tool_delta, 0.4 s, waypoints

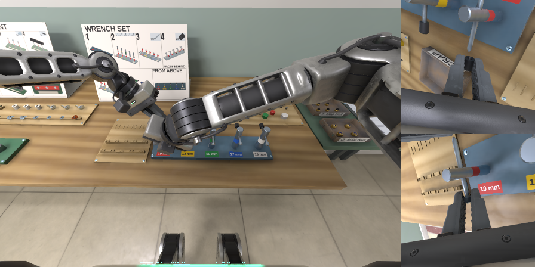R -121 345 255, -50 80 35, 85 53 -1, 9. L -129 343 351, 55 84 -1, -84 55 1, 12. Base. Head 0 50. Camera 426, 0 77 64, 100 0 0

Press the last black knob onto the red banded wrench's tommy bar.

R500500500500500500491 L507497499500500500488 B500500500
